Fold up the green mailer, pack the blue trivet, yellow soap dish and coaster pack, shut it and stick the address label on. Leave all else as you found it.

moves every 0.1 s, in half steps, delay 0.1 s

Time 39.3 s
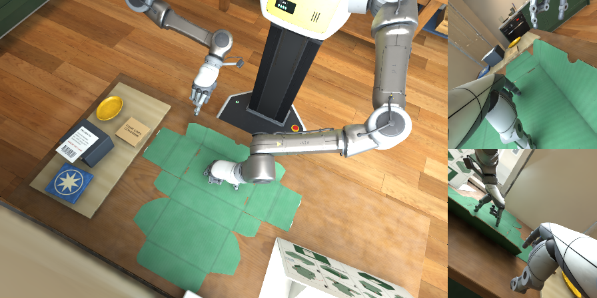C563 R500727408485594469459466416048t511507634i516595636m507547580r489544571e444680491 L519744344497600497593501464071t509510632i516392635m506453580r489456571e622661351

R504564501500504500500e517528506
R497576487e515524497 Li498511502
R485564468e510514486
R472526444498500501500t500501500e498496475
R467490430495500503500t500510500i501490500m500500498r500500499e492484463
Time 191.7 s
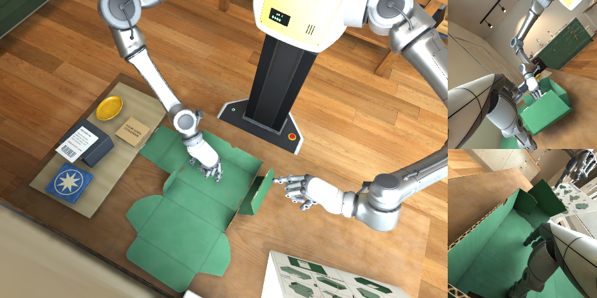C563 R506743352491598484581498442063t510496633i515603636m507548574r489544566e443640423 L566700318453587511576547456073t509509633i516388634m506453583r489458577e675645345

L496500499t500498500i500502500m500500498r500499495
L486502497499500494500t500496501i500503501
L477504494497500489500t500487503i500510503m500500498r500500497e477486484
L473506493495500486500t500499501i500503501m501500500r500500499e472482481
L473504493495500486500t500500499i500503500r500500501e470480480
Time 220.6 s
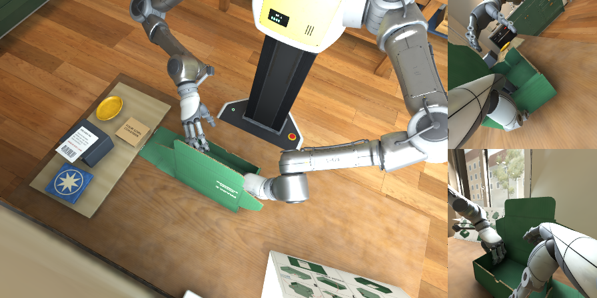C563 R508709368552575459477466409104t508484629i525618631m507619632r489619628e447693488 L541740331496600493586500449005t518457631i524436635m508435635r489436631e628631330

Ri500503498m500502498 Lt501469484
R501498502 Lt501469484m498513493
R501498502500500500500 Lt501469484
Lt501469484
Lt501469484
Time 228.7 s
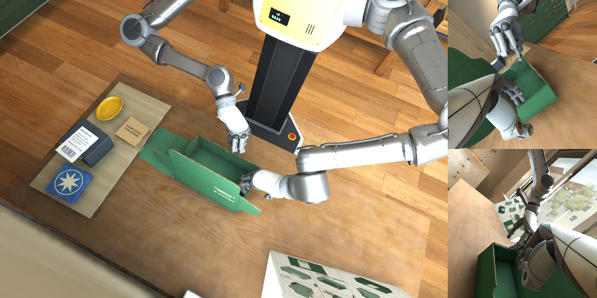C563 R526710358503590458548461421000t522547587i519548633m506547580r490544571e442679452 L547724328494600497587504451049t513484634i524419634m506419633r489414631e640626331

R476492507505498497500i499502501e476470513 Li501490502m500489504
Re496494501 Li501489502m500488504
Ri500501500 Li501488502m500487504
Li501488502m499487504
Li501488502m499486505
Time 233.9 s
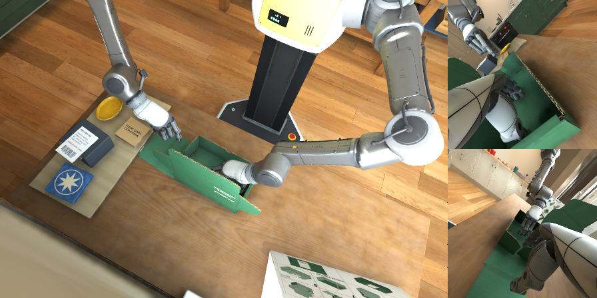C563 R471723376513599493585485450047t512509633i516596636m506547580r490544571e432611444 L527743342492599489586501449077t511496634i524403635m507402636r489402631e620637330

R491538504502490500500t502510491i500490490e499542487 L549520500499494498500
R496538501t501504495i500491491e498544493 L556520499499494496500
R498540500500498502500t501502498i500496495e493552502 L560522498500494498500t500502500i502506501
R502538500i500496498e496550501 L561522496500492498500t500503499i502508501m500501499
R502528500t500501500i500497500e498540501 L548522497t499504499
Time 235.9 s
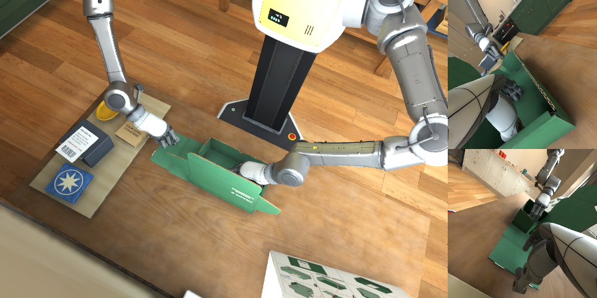C563 R468741378512599494589486456024t515522622i517579623m506547581r489544572e430630445 L541743341493599487589501454077t511493634i524397634m507404635r489402631e636642331

R501532502
R507516498 Lt499500500
R507504496 Li501504501
R521498489 L510522500t500501500
R535498484 L508522502
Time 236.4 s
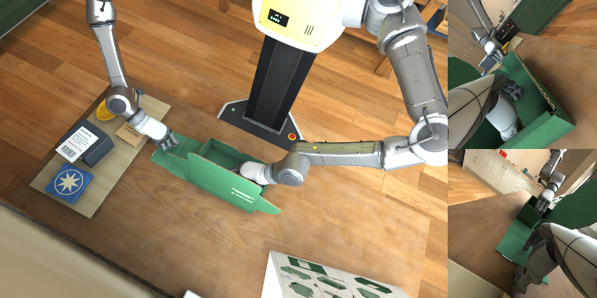C563 R469746378512599494588486455024t515522622i517579623m506547581r489544572e430634444 L541743341493599487589501454077t511493634i524397635m507403635r489402631e636641331

R526498488 L506522501
L505522503
R507496496t501507500 L505522503
R507494496t502509500
R507490496t502510499 L506522501t500498500i501502501
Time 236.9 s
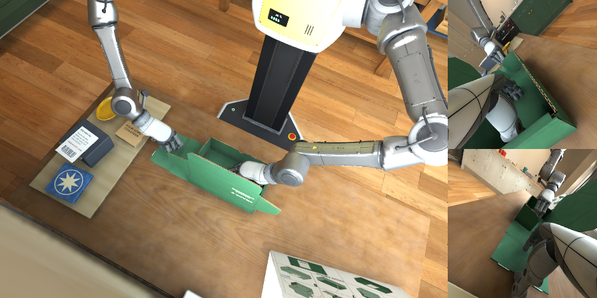C563 R472745377512599494588487455031t514516623i517579623m506547581r489544572e431634443 L540743342492599488589502454078t511496634i523400635m507403635r489402631e636642331

R507488496t502512499 Lt500496500i501503501
R509486496t502513498 L508522502499498496500
R509484496t503515498
R512482495t503516498
R514480493t503517497 Lt500497500i501502500
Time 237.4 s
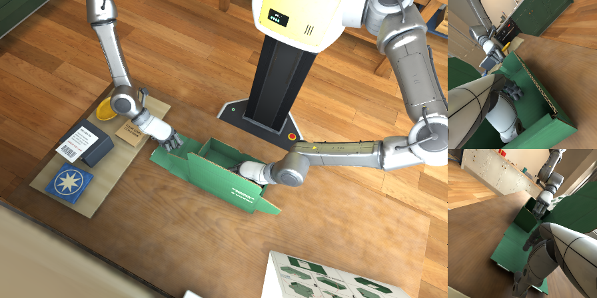C563 R472742376512599494588487455031t514516623i517579623m506547581r489544572e431632444 L540743342492599488589502455078t511496634i523400635m507403635r489402631e636642331

R514480493t503518497 Li501501500
R516480494t504519496
R518480492t504520496 L508522500
R521480491t504521495 Lt500497500
R523480491t504522495 L511522498
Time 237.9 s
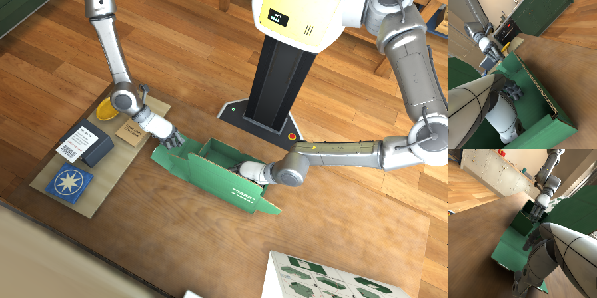C563 R473737375511599494588487455029t514517622i517579623m506547581r489544572e431627443 L540743342492599488589502455079t511497633i523401635m507403635r489402631e637642331

R525480490t504522495
R528480488t504522496 L511522498t500497501
R529484489t504521497
R531490489 L511522497
R531496491t502514499
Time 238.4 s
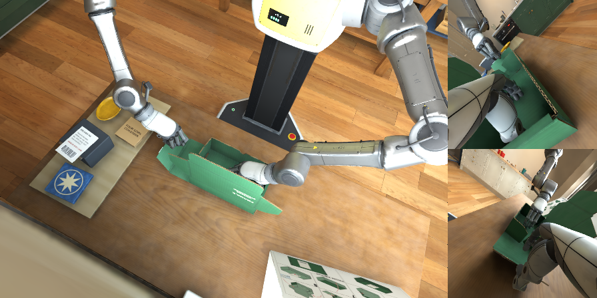C563 R477730373511599494588487455014t517532618i517579623m506547581r489544572e432622442 L541743342492599488589501455078t511496634i523399635m507403635r489402631e637642331

R523502497 L511522498t500499500
Rt501507501
Rt500501502
Rt499497504
Rt498491505
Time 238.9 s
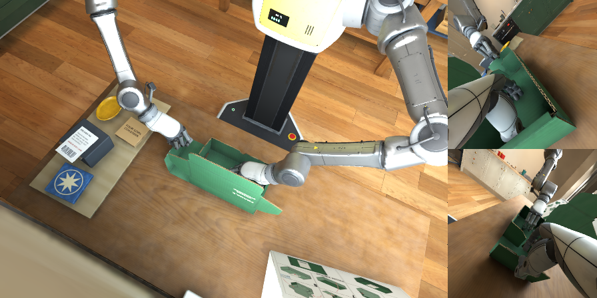C563 R480729372512599494589486456003t519544616i517579623m506547581r489544572e432622441 L541743341493599487589501455078t511494634i523398634m507403635r489402631e637642331

R504508501t498489505
Rt498488506
Rt498488505
Rt498488505
Rt498487505
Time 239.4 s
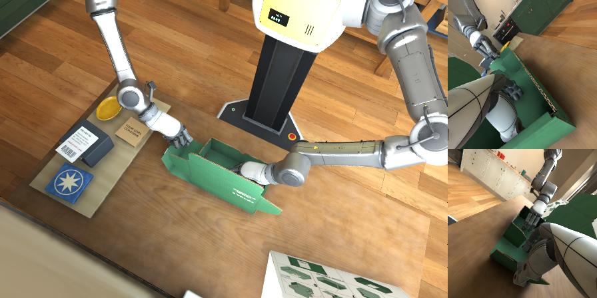C563 R480729372512599494589486455014t517532619i517579623m506547581r489544572e432622441 L541743341493599487589501455078t511495634i523398634m507403635r489402631e637642331

Rt497486504
Rt498488504
Rt499494504
Rt501503500
Rt501507498
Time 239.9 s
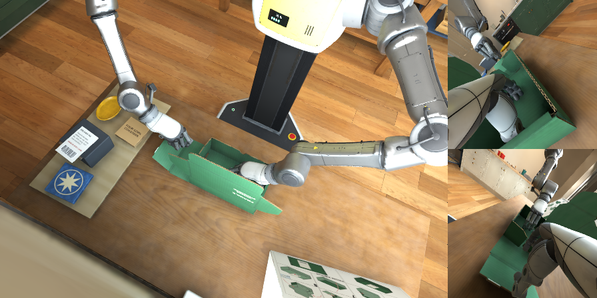C563 R480731372512599494589486456031t514515625i517579623m506547581r489544572e432623441 L541743341493599488589501455078t511494634i523398634m507403635r489402631e637642331

hold
R497500503498500500500t500500499i500499501
R473508518487502501500t500502499i500499500
R449518533479504501500t500501500i500497500m500500499r500500499
R444536536478504499500t501511498i502488496m500500497r500500497
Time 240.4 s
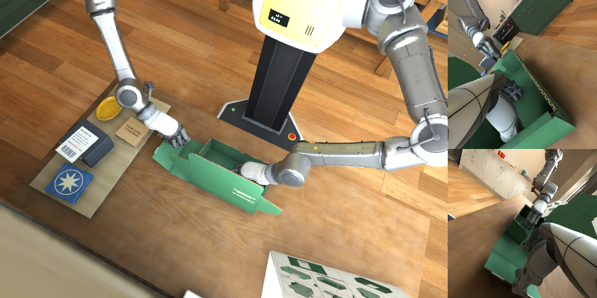C563 R475732375512598486588483456024t515522622i517578623m506547581r489544572e428627450 L541743341493599487589501455077t511494634i523398634m507403635r489402631e637642331

R461550526481502495500t500501500i500498500m500500499r501500500
R490554508489502493500t501502500m500500501r500500501
R518542492t500503500i500498501m500500501r500500501
R540504479502500507500t500501501i500499501m500500501
R550470473507500520500t501503500i500501500
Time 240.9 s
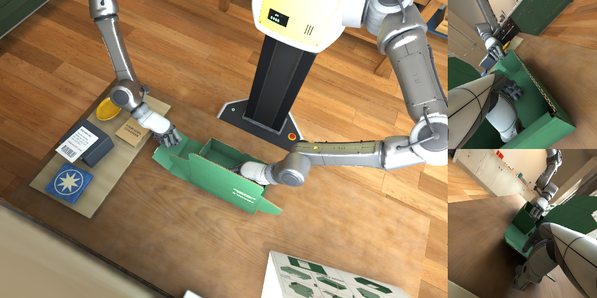C563 R474742376513597478587478456015t516528622i518572623m507547580r489544571e427639455 L541743341493599488589501455078t511495634i523398634m507403635r489402631e637642331

R552456471513500530500t501505500
R545462474517500533500t500503500i500499500
R525474483515500530500t500508498i501489497m500500498r500500499
R507486496513500524500t501517494i503480492m500500497r500500497
R500494500509500514500t502526489i505474486m500500496r500500497
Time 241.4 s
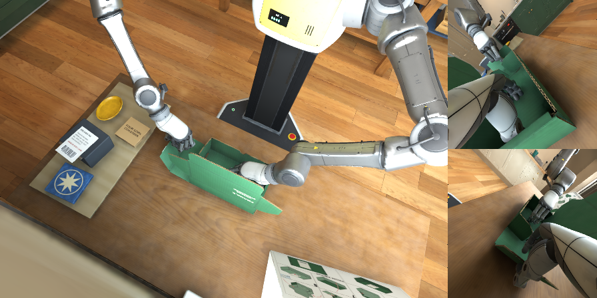C563 R481734372490599489589504455009t517532621i518568622m507547579r489544570e433622439 L541743341493599488589501455078t511495634i523398634m507403635r489402631e637642331

Rt502523491i504480489m500500497r500500497
Rt501521492i503483492m500500497r500500497
Rt502521492i503482492m500500497r500500497
R500498502500500500500t502522491i503481491m500500497r500500497
Rt502524489i504479488m500500497r500501497
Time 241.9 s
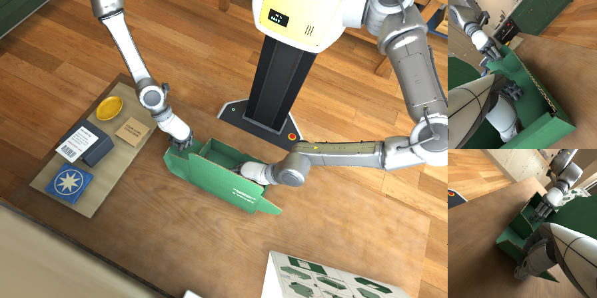C563 R481734372486599492589509455000t518542620i520557619m507547574r489544565e436617434 L541743341493599488589501455078t511494634i523398634m507403635r489402631e637642331

Rt503525487i505478486m500500497r500501497
R500498500t503526486m500500497r500501497
R503480497499500496500t503526486m500500497r500501498
R508460494496500491500t503526486i505478485m500501497
R519444490493502488500t503526486r500502499
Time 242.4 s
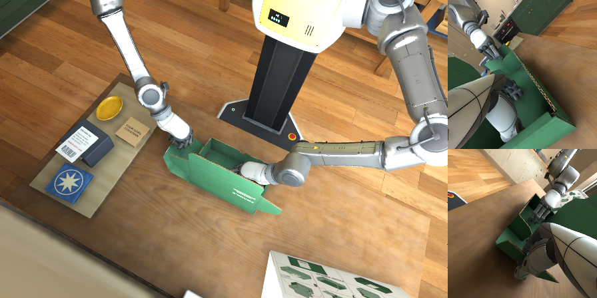C563 R482730371490599490590505456000t518542621i520557621m507548569r489545561e435615436 L541743341493599488589501455078t511494634i523398634m507403635r489402631e637642331

R528438486491502486500t503526486m500501498
R538440480492500484500t503526486
R547446476492500484500t503526486i505478484
R552454471492502484500t503525486
R556462470492502484500t503525486i505478483
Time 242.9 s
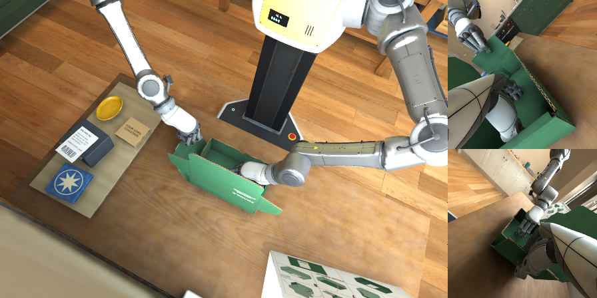C563 R491718367502599484589491455000t518543622i520556622m507549567r489547560e433614440 L541743341493599488589501455078t511494634i523398634m507403635r489402631e637642331

R556466472492500484500t503526485
R553474476491500486500t503526484
R535482484494500490500t503527484
R512494495t502521489i503484489
R484500508501498502500t501509497i501495497
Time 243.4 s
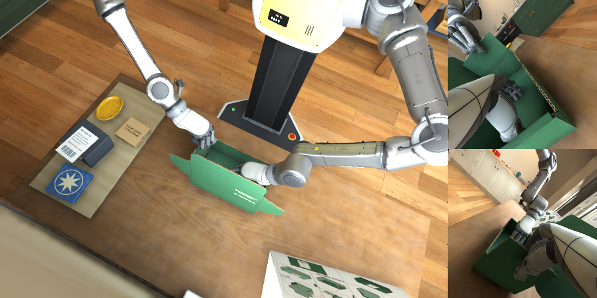C563 R502714361512597479587479455000t518540623i520554621m507550567r489547560e433621439 L541743341491599489589503455078t511495634i523399634m507403635r489402631e638642331

R462504520504498509500t500501500i500501500m500500501
R453508526505500512500t500500499i500501500m500501500
R453514526507500512500t500501499i500499499m500501500
R460520521507500512500i500499499 L508522500i502503501
R470514515506500510500t500499500i500501500m500499500
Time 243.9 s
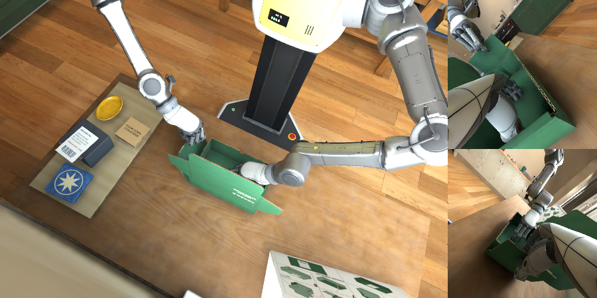C563 R491717367503598483589490455000t518540623i520556622m507550567r489547560e433614441 L541743341493599488589501455078t511495634i523398634m507403635r489402631e637642331

R481472510504500507500t499496500i499506500
R488432507501500502500t500498499i499504500m500498503r500499503
R476432513496500491500t500496499i499505500m500499504r500498503
R458458521491500479500t500499500i500502501m500499506r500498505
R442476527486500472500t499496500i499506501r500499505e468532581
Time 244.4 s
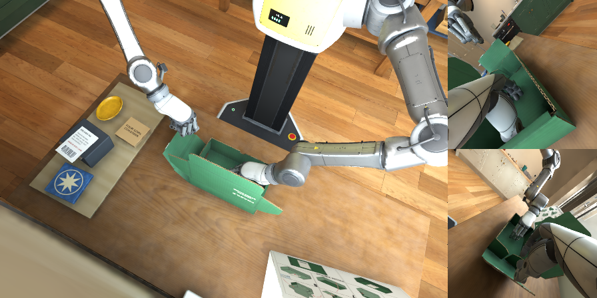C563 R484706370507598481588485455003t517536622i519563622m507548571r489545564e431606451 L541743341493599487589501455077t511494634i523398635m507403635r489402631e637642331

R440480529485500470500t499498500i499504501m500501504r500499506e473536578
R444478528485500470500t499495500i499507501m500501504r500499505e479536569
R449480525488500472500t499493500i499508501m500500502e486530556
R468488515492500484500t499490500i499510500m500500502r500499502
R489496503t498489500i498511500m500500502
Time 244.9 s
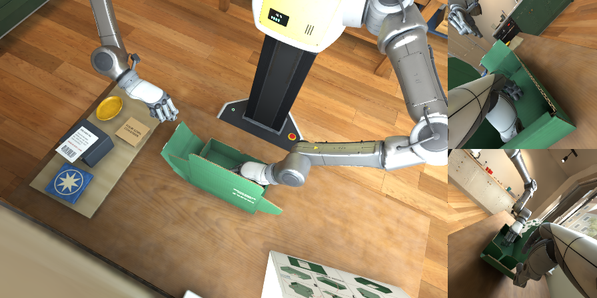C563 R471700376529591470582460459017t516528622i518574624m507548576r489544570e426613468 L541743341493599488589501455078t511495634i523398635m507403635r489402631e637642331

Rt498489502i499511502m500499504
Rt498489506i499511506
R502500500t498490508i500511508
Rt498491506
R502502500t499496503
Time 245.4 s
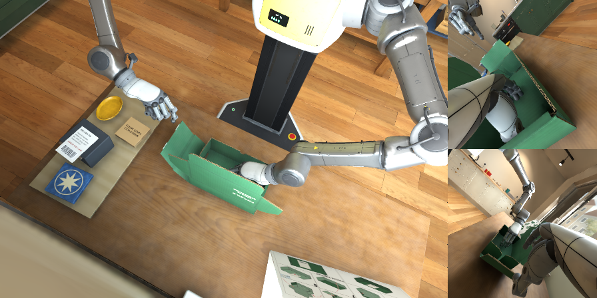C563 R471700376529591469582460459042t513511630i516591632m507547580r489543571e426613468 L541743341493599488589501455078t511495634i523398635m507403635r489402631e637642331

R502502500t500498501
hold
Rt500501500
Rt500501500
hold
